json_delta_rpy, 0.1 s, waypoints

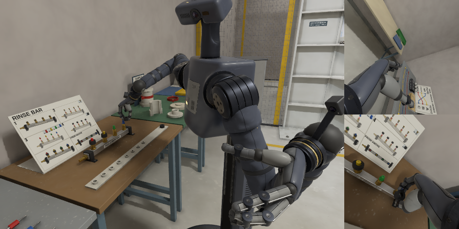R 362 -497 134, -1 -1 -100, 77 -64 0, 24, tips 15 27 124, 24 66 125, 6 65 125, -10 43 56, -22 42 51. L 221 495 362, 95 -30 5, -29 -90 33, 96, tips 15 12 123, 21 -106 124, 4 -106 125, -13 -107 122, -28 -104 102. Base. Camera 385 766 575, -22 -92 -33, -97 25 -3

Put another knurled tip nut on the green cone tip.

{"right": {"position": {"x": 69.2, "y": 12.2, "z": -2.4}, "rotation": {"roll": 0.5, "pitch": -0.5, "yaw": 35.6}, "grip": 0.10, "thumb": {"thumb_x": 0.7, "thumb_y": 19.3, "thumb_z": -5.5}, "index": {"index_x": -1.6, "index_y": -10.6, "index_z": -3.0}, "middle": {"middle_x": 0.2, "middle_y": -8.5, "middle_z": -3.8}, "ring": {"ring_x": -0.1, "ring_y": 0.2, "ring_z": -0.1}, "little": {"little_x": 0.5, "little_y": -0.4, "little_z": 0.3}}, "left": {"position": {"x": 0.7, "y": -0.1, "z": -0.2}}}
